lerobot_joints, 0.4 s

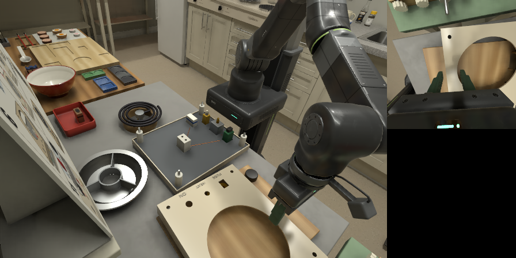R joints -51 52 54 0 74 -33, 516 461 925, 0 0 -100, 100 -9 1, 42. Torso joints 415. Base. Camera 841 507 1345, -53 -55 -65, -76 65 8
{"j1.pos": -51.2, "j2.pos": 52.4, "j3.pos": 53.6, "j4.pos": -0.3, "j5.pos": 73.8, "j6.pos": -33.5, "grip.pos": 38, "t1.pos": 414.6, "forward.pos": 0.0, "left.pos": 0.0, "turn_left.pos": 0.0}

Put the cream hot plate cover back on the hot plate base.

{"j1.pos": -51.1, "j2.pos": 52.6, "j3.pos": 53.9, "j4.pos": -0.3, "j5.pos": 73.3, "j6.pos": -33.5, "grip.pos": 38, "t1.pos": 414.6, "forward.pos": 0.0, "left.pos": 0.0, "turn_left.pos": 0.0}
